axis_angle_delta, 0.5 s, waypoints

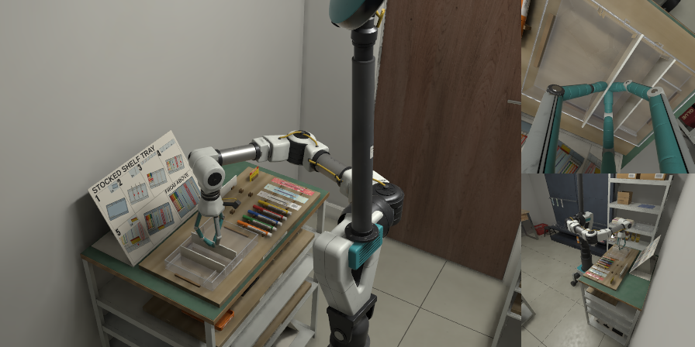R 519 47 74, 2 -1 -100, -14 99 -1, 0, tips 0 -8 199, 4 4 199, -5 4 199. Base. Camera -610 1147 1491, 52 -62 -59, -77 -64 0

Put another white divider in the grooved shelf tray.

position: 0.0 0.1 -1.2; thumb: 0.0 0.6 -0.2; index: -0.6 -0.4 -0.3; middle: 0.6 -0.4 -0.3
base: 0.0 0.0 0.0
